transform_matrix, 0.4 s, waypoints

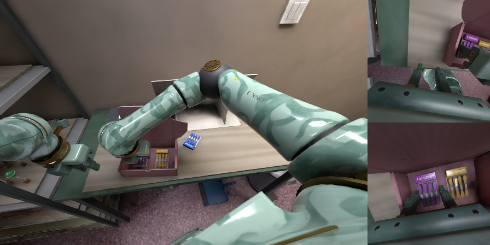R 464 -4 57, 25 -13 -96, -42 -91 1, 51. L 455 149 125, 9 -14 -99, -43 -90 9, 32. Base. Head -27 47. Camera 150 -36 542, 60 -31 -74, -45 -89 0
right matrix: 0.871 -0.425 0.247 0.464 -0.405 -0.905 -0.127 -0.004 0.277 0.011 -0.961 0.057; gripper: 0.051
left matrix: 0.898 -0.431 0.088 0.455 -0.417 -0.898 -0.139 0.149 0.139 0.088 -0.986 0.125; gripper: 0.032
base: 0.000 0.000 0.000
head: -0.468 0.825

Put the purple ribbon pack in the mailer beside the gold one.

right matrix: 0.870 -0.425 0.252 0.464 -0.407 -0.905 -0.120 -0.003 0.279 0.002 -0.960 0.035; gripper: 0.050
left matrix: 0.898 -0.431 0.089 0.455 -0.417 -0.898 -0.139 0.149 0.139 0.088 -0.986 0.125
head: -0.466 0.824
